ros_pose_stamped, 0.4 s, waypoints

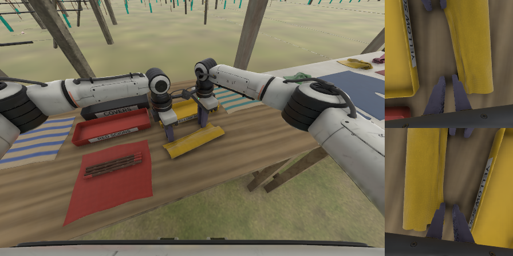R 575 -46 16, -1 0 -100, 88 48 -1, 18. L 493 99 18, -2 -1 -100, -87 -48 3, 17. Base. Head 0 49. Camera 148 0 469, 66 0 -75, 0 -100 0
right_pose: {position: {x: 0.5750, y: -0.0463, z: 0.0159}, orientation: {x: -0.508, y: -0.861, z: 0.005, w: 0.004}}
right_gripper: {position: 0.0177}
left_pose: {position: {x: 0.4925, y: 0.0988, z: 0.0181}, orientation: {x: 0.861, y: -0.508, z: -0.007, w: 0.011}}
left_gripper: {position: 0.0173}
base: {forward: 0.0000, left: 0.0000, turn_left: 0.000}
head: {pan: 0.000, tilt: 0.851}

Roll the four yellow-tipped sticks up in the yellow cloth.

right_pose: {position: {x: 0.5859, y: -0.0413, z: 0.0191}, orientation: {x: -0.508, y: -0.861, z: 0.001, w: 0.000}}
right_gripper: {position: 0.0247}
left_pose: {position: {x: 0.5045, y: 0.1062, z: 0.0185}, orientation: {x: 0.861, y: -0.509, z: -0.002, w: 0.001}}
left_gripper: {position: 0.0243}
base: {forward: 0.0001, left: 0.0001, turn_left: 0.000}
head: {pan: 0.002, tilt: 0.851}
